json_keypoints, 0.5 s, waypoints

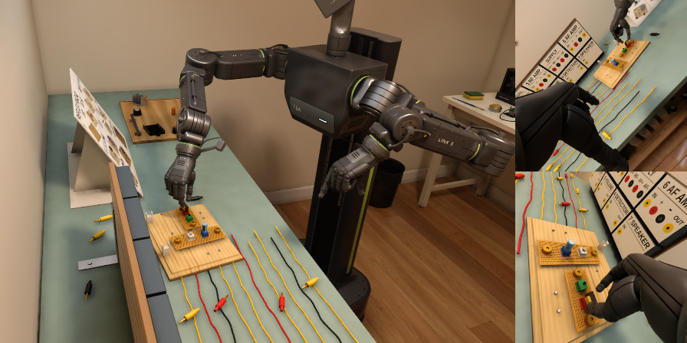R 606 51 65, -2 6 -100, 84 55 1, 9, tips 13 24 105, 12 55 106, 6 36 62, -8 34 56, -18 32 50. L 379 361 181, 0 0 -100, -91 42 0, 60, tips 13 11 103, 13 -88 104, 5 -36 62, -9 -33 56, -18 -33 51. Base. Camera 1073 869 679, -57 -66 -48, -78 62 8
{"right": {"points": [609.2, 44.3, 184.9, 594.1, 43.5, 64.9, 618.3, 59.2, 65.3], "thumb": [12.6, 24.1, 104.6], "index": [12.5, 55.0, 105.6], "middle": [5.6, 36.2, 62.0], "ring": [-8.0, 34.0, 55.8], "little": [-17.7, 32.4, 49.6]}, "left": {"points": [378.7, 361.7, 301.2, 342.5, 378.2, 181.1, 415.2, 344.5, 181.3], "thumb": [12.6, 10.7, 103.1], "index": [12.8, -87.9, 104.2], "middle": [5.4, -36.3, 62.2], "ring": [-8.6, -33.4, 55.7], "little": [-18.3, -32.9, 50.6]}, "base": [0.0, 0.0, 0.000]}

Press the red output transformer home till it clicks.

{"right": {"points": [607.2, 49.7, 185.4, 602.8, 37.6, 65.3, 610.5, 65.0, 65.6], "thumb": [12.4, 24.2, 104.6], "index": [12.3, 54.8, 105.6], "middle": [5.5, 36.2, 61.5], "ring": [-8.0, 33.9, 55.1], "little": [-17.5, 32.4, 49.7]}, "left": {"points": [378.5, 361.9, 301.0, 342.5, 378.4, 180.8, 415.4, 344.6, 181.2], "thumb": [13.2, 10.0, 103.5], "index": [12.8, -89.2, 103.7], "middle": [5.4, -36.1, 62.7], "ring": [-7.9, -33.5, 56.7], "little": [-18.2, -32.9, 50.5]}, "base": [0.3, 0.3, 0.000]}
